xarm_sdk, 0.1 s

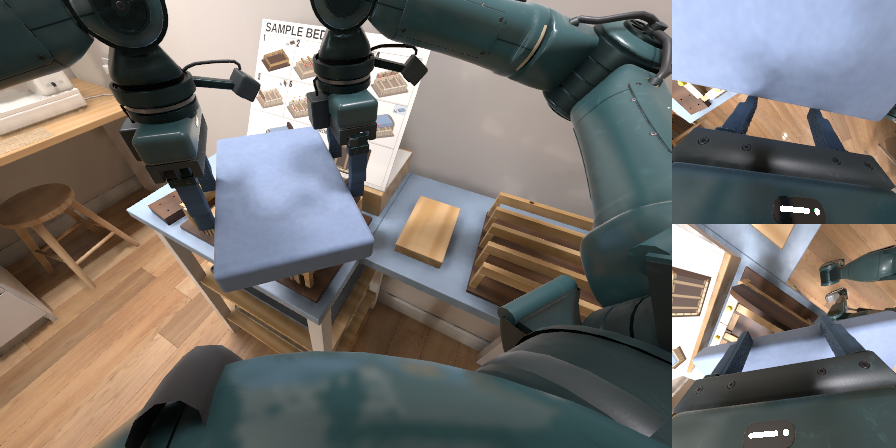R 409 -185 226, -1 -4 -100, -99 13 1, 94. L 417 17 226, -1 1 -100, -99 13 1, 70. Base. Head -24 47. Camera 102 -33 467, 62 -28 -73, -41 -91 0
right.set_servo_cartesian([408.5, -185.3, 226.3, 179.7, -2.1, -97.6])
right.set_gripper_position(726)
left.set_servo_cartesian([416.9, 17.1, 226.4, 179.3, 0.7, -97.6])
left.set_gripper_position(539)
base.move(0.0, 0.0, 0.0)
head.move(-24.2, 47.1)

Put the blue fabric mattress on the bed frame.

right.set_servo_cartesian([444.1, -174.2, 227.3, 180.2, -0.7, -89.1])
left.set_servo_cartesian([423.1, 9.2, 227.4, 179.2, -0.8, -89.1])
head.move(-24.1, 47.1)
